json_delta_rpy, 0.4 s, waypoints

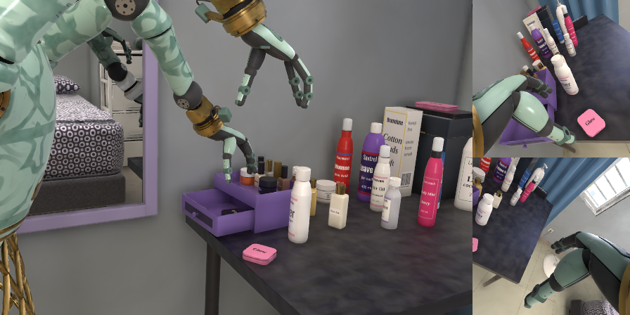R 470 -16 364, 0 0 -100, 100 0 0, 81, tips 13 -10 103, 18 89 104, 3 90 105. L 494 206 182, 20 -22 -96, -77 -64 -1, 76, tips 13 5 104, 18 -84 105, 4 -84 105. Camera 226 -683 450, 27 93 -25, 96 -27 5

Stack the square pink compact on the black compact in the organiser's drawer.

{"right": {"position": {"x": -0.3, "y": 0.1, "z": 0.1}, "rotation": {"roll": -0.1, "pitch": 0.0, "yaw": 0.0}}, "left": {"position": {"x": 16.0, "y": -8.8, "z": -7.8}, "rotation": {"roll": -0.8, "pitch": -1.3, "yaw": 3.0}, "thumb": {"thumb_x": -0.1, "thumb_y": 0.2, "thumb_z": -0.1}, "index": {"index_x": 0.1, "index_y": -0.3, "index_z": 0.1}, "middle": {"middle_x": 0.0, "middle_y": 0.2, "middle_z": 0.0}}}
